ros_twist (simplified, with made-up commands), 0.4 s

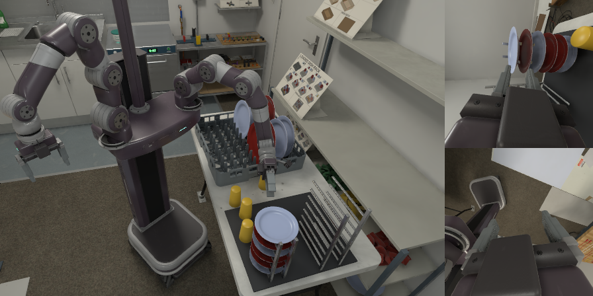R 128 -446 439, 0 -1 -100, 0 -100 1, 94. L 601 126 258, 68 -69 -26, -16 21 -96, 34. Base. Camera 955 -538 1083, -52 56 -65, 72 70 3

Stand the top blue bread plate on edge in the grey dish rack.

right_twist: {linear: {x: 0.000, y: 0.000, z: 0.000}, angular: {x: 0.00, y: 0.00, z: 0.00}}
right_gripper: {position: 0.094}
left_twist: {linear: {x: 0.023, y: -0.026, z: -0.005}, angular: {x: -0.06, y: 0.02, z: 0.02}}
left_gripper: {position: 0.034}
cmd_vel: {linear: {x: 0.000, y: 0.000}, angular: {z: 0.000}}
